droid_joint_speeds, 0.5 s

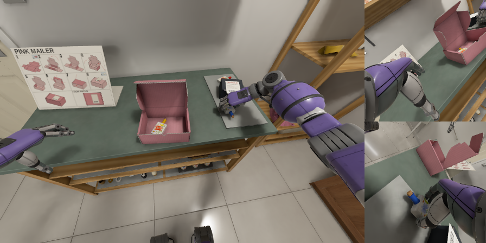R joints 71 44 -32 60 93 -71 -107, 600 -322 794, 41 0 -91, -1 100 0, 47, tips 16 16 124, 21 78 126, 4 78 125, -12 73 122. L joints -20 60 42 132 69 -43 0, 402 340 905, 25 -8 -97, -91 32 -26, 96, tips 15 12 123, 21 -105 124, 4 -106 125, -12 -107 122. Torso joints 395. Base. Head -9 52. Camera 173 -11 1268, 61 -9 -78, -15 -99 0

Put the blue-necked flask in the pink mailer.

[-0.08, 0.32, 0.01, 0.92, -0.10, 0.13, 0.94, 0.66, -0.002, 0.002, 0.000, 0.000, 0.000, 0.000, 0.000, 0.000, 0.000, -0.001, -0.002, -0.002, 0.00, 0.00, 0.00, 0.00, 0.00, 0.00, 0.00, 0.00, 0.000, 0.000, 0.000, 0.000, 0.000, 0.000, 0.000, 0.000, 0.000, 0.000, 0.000, 0.000, 0.001, 0.000, 0.000, 0.000, 0.00, 0.00]
